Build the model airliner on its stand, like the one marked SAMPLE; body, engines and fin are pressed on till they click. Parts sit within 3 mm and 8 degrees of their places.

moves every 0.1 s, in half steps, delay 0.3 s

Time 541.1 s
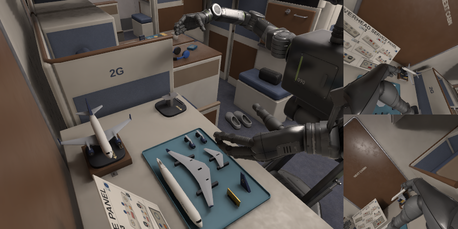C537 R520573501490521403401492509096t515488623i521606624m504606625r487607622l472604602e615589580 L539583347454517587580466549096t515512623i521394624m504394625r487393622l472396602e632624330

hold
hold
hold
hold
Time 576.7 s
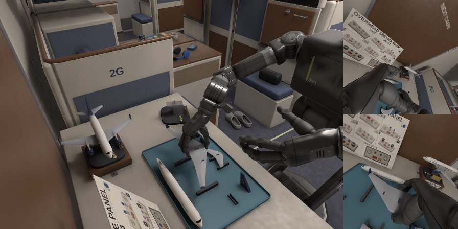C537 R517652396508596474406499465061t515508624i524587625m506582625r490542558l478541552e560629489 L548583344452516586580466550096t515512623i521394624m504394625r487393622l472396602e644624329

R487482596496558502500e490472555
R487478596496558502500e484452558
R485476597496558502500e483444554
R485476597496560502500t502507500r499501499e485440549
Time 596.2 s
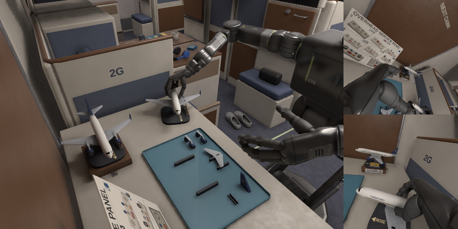C537 R498645477482590460402480499027t514525624i523566626m506568625r489543556l478542551e579596559 L548582345452517586580466550096t515512623i521394624m504394625r487393622l472396602e643624329

hold
R502498499
hold
hold
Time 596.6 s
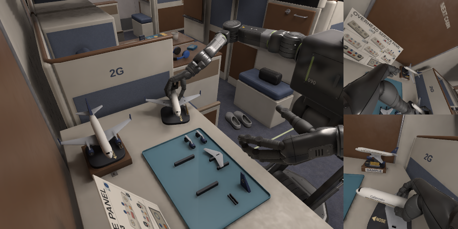C537 R498647477482589459402480499027t514525624i523566626m506568625r489543556l478542551e579596559 L548583345452517586580466550096t515512623i521394624m504394625r487393622l472396602e643624329

Rt501511498i500495499m499496499
Rt500504500i500498500m500499500
Rt500499500i500501500m500501500
Rt500499500
R504498498t500499500i500502500m500502500
Rt500498500i500503500m500503500
hold
Ri500504500m500501500r500499502l500500501
Rt501499500r501497503l501498505
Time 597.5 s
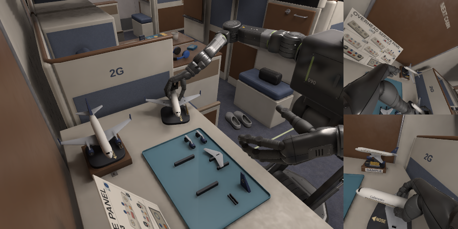C537 R498647477482589459402479499031t514523625i523568626m507570625r489543556l478542551e579596559 L548582345452517586580466550096t515512623i521394624m504394625r487393622l472396602e643624329

Rr500499505l500499503
R503494501r500499503l501498505
R503482501r500500502l501499504e500488500
R500468500r500500502
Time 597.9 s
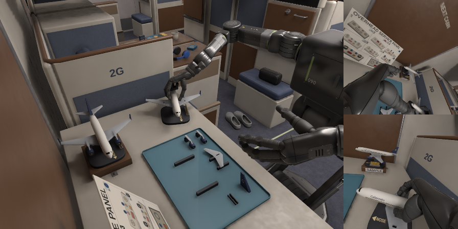C537 R498648477482589459402479499036t514521624i523572626m507572625r490541558l478540554e578596559 L548583345452517586580466550096t515512623i521394624m504394625r487393622l472396602e643624329

R488456499502500504500r500500502
R479456498503500507500r500500502l500500502
R477474497503498507500r500500502
R479496498502498505500r500500502
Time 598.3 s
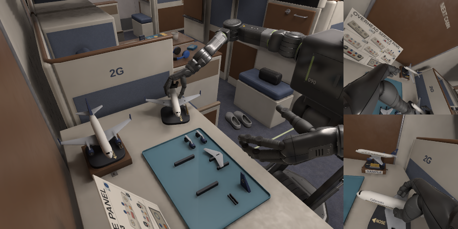C537 R498643477481589459402479499036t515521624i523572626m507572625r490541562l479539558e579594559 L548582345452517586580466550096t515512623i521394624m504394625r487393622l472396602e644624329

R488508499502500504500r500500502
R498510501
R503508501
hold
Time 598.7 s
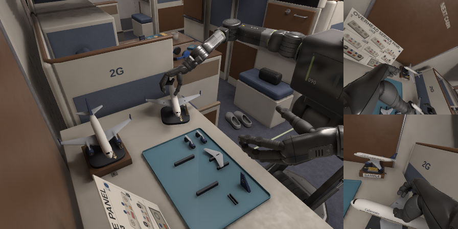C537 R493640476478589461403475498036t515521624i523573626m507572625r490541564l478539560e577594558 L548583345452517586580466550096t515512623i521394624m504394625r487393622l472396602e644624330

hold
hold
R514494496t499496500i500503499m499503500
R524486496503502501500t499495500
R527498497503502503500i500502500
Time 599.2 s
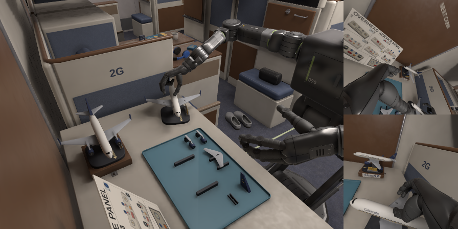C537 R493640477477589461403474498035t516522624i523573626m507572625r490541565l478539560e577594557 L548582345452517586580466550096t515512623i521394624m504394625r487393622l472396602e644624330

R525518497503502501500t500499500
R517528499
R508524499
R502520499
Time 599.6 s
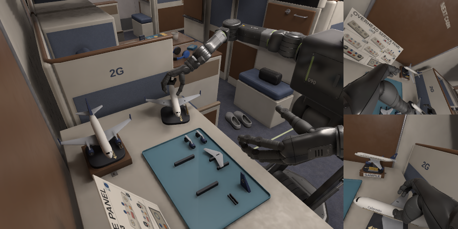C537 R496639476477590462403474498042t515518624i523575625m506575625r490541565l478539560e578594558 L548583345452517586580466550096t515512623i521394624m504394625r487393622l472396602e644624329

R502516499
R503514501
R503514501
hold
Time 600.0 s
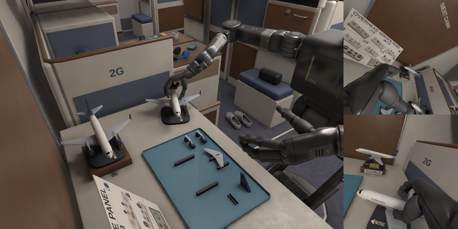C537 R498645476477590463403474499042t515518624i523575626m506575625r490541565l478539560e578596558 L548583345452517586580466550096t515512623i521394624m504394625r487393622l472396602e644624329

R502500499
hold
hold
hold
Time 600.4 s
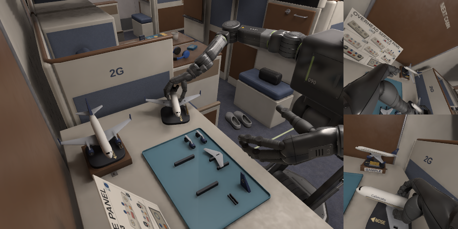C537 R498648476477590463403474499042t515518624i523575626m506575625r490541565l478539560e577596558 L548582345452517586580466550096t515512623i521394624m504394625r487393622l472396602e644624329

Rt500503500i500497500m500498500
Rt500505500i500494500m500496500
Rt500505500m500496500
Rt500504500i500494500m500496500
Rt500501500i500494500m500496500
Rt500499500i500494500m500496500
Rm500496501
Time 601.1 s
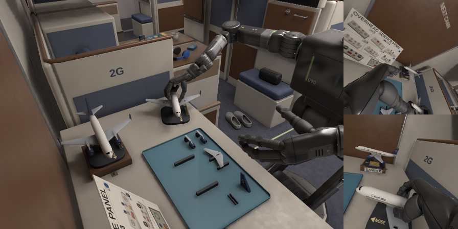C537 R498649476477590463403474499034t515522624i523570626m506571625r490541565l478539560e577596558 L548583345452517586580466550096t515512623i521394624m504394625r487393622l472396602e644624329

Ri500499499m500496500
Rm500495500
Rt500506499i500495499m500498499l501500499
Rt501512498i499492499m500497498r500500498l501500497
Rt501516497i499490498m500494497r500500497
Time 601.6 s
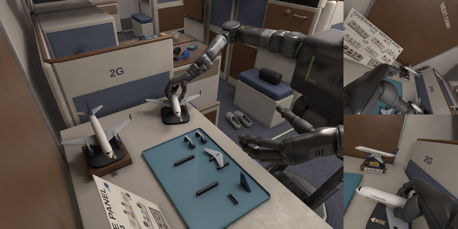C537 R498648476477590463403474499030t515521624i524565626m506566626r490541565l478539560e577596558 L548583345452517586580466550096t515512623i521394624m504394625r487393622l472396602e644624329

Rl501500497
Rm500493497r500500497l501500497
Ri498490497r500500497
Rl500500498
Rm500493498r500500497l500500498
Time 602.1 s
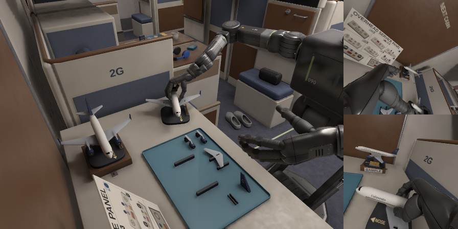C537 R498649476477590463403474499027t515523624i524564626m506566625r490541563l479539557e577596558 L548582345452517586580466550096t515512623i521394624m504394625r487393622l472396602e644624329

hold
R504498500501498502500t502515497r500501497l500501498
hold
R502498499502498499500
Rr499501499l500501499
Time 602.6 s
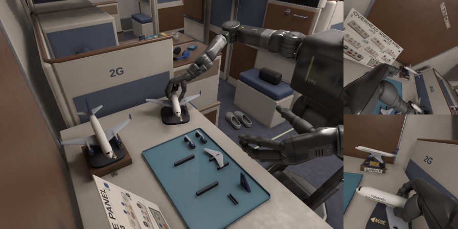C537 R498648476477590463403474499027t515523624i524564626m507565625r490540558l479539553e577596558 L548583345452517586580466550096t515512623i521394624m504394625r487393622l472396602e644624329

hold
hold
Rt501508499i499495499m500497499
Rt500501500i500500501m500500501r501500500
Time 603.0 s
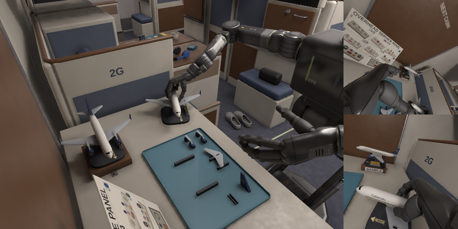C537 R498648476477590463403475497028t515523625i524565626m507566626r490542556l478541551e577596558 L548582345452517586580466550096t515512623i521394624m504394625r487393622l472396602e644624329

Rt500499500i500501500m500501500
Rt500499500i500501500m500502500
Rt500498500i500502499m500502499
Rt500497500i500503500m500503500
Rt500496500i500507500m500505500r499500503l500500502
Rt500496500i500505500m500504500r499499504l500499503
Ri500503499r500497504
Rr500499505l501498505
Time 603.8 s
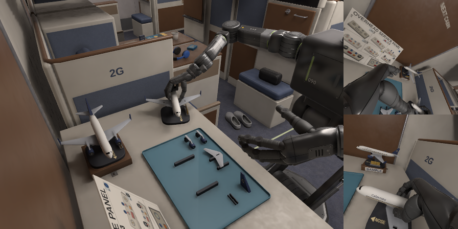C537 R498649476477590463403475497033t515521625i524568626m507569626r491542557l478541551e577596558 L548583345452517586580466550096t515512623i521394624m504394625r487393622l472396602e644624330

R503492501r500500504
R503480501r500501503l500499504
R502466499t499500500r500500502l500500502
R500456500498500501500t500503500r500500502
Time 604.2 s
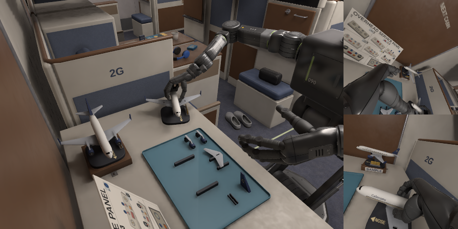C537 R498648476477590463403475497039t515519624i524572625m507572626r490540563l479539556e577596558 L548582345452517586580466550096t515512623i521394624m504394625r487393622l472396602e644624329

R490458502t500504500
R475466503496500500500
R472482502
R484498503
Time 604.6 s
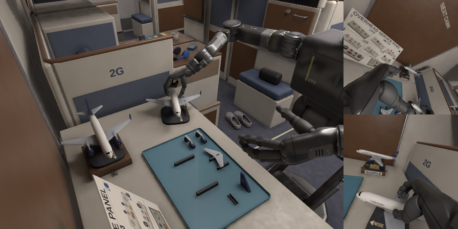C537 R497641476477590463403474498039t515519625i524572625m507572626r490540566l479539559e578595559 L548582345452517586580466550096t515512623i521394624m504394625r487393622l472396602e644624329

R496508502
R502512499
R502508499
R502508499
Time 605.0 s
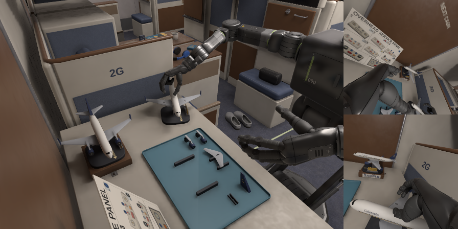C537 R493639476477589461403475498036t515521625i524572625m507572626r490540566l479539559e577594558 L548583345452517586580466550096t515512623i521394624m504394625r487393622l472396602e644624329

hold
Rt499499500
Rt499498500
R500510500
R502518499
R502524499
